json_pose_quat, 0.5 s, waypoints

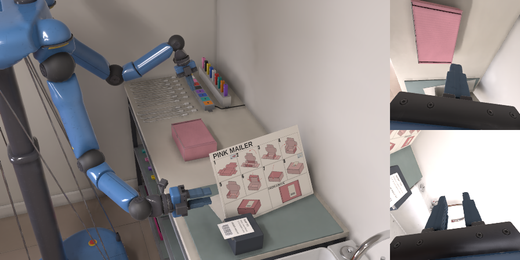R 434 -677 275, 99 -15 0, 0 0 100, 30. L 669 28 299, 23 -23 -94, 96 -8 25, 0. Base. Camera -1 -1677 1238, 31 78 -54, 92 -38 -2
{"right": {"position": [0.434, -0.677, 0.275], "rotation": [0.537, 0.535, 0.462, 0.461], "gripper": 0.030}, "left": {"position": [0.669, 0.028, 0.299], "rotation": [0.166, 0.733, 0.659, 0.008], "gripper": 0.000}, "base": [0.000, 0.000, 0.000]}

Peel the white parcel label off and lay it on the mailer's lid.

{"right": {"position": [0.438, -0.676, 0.274], "rotation": [0.536, 0.536, 0.463, 0.460]}, "left": {"position": [0.673, 0.029, 0.297], "rotation": [0.166, 0.733, 0.660, 0.006]}, "base": [-0.015, -0.014, 0.054]}
